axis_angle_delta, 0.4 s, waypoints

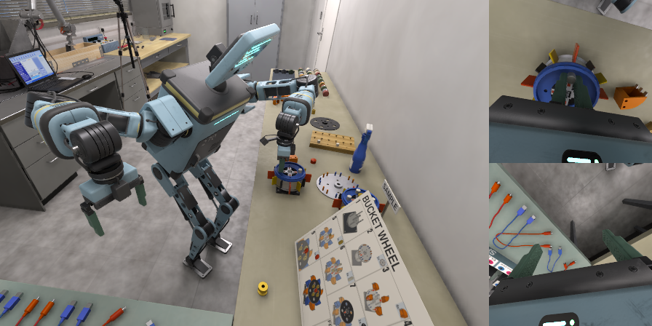R 272 -577 240, 0 0 -100, 0 100 0, 110. L 433 30 96, 1 0 -100, -43 90 0, 14. Base. Camera 753 -789 708, -43 70 -57, 84 54 3

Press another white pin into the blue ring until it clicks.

right position: 0.2 0.0 0.0; rotation: 0.20 0.98 0.05 0.1
left position: 0.0 0.0 0.0; gripper: 2.9
base: 0.0 0.0 0.0
